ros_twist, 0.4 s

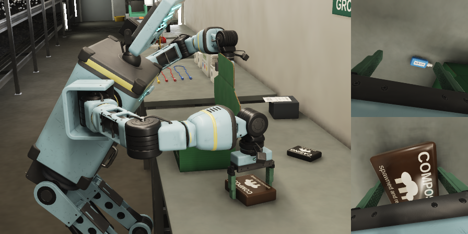R 570 -382 17, 0 0 -100, -86 -52 0, 110. L 462 290 156, -1 -9 -100, 22 -97 8, 110. Base. Camera 567 -1695 635, -15 95 -29, 99 15 -3

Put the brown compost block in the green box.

right_twist: {linear: {x: 0.000, y: 0.000, z: -0.002}, angular: {x: 0.00, y: 0.00, z: 0.00}}
right_gripper: {position: 0.096}
left_twist: {linear: {x: 0.000, y: 0.000, z: 0.000}, angular: {x: 0.00, y: 0.00, z: 0.00}}
left_gripper: {position: 0.110}
cmd_vel: {linear: {x: 0.000, y: 0.000}, angular: {z: 0.000}}
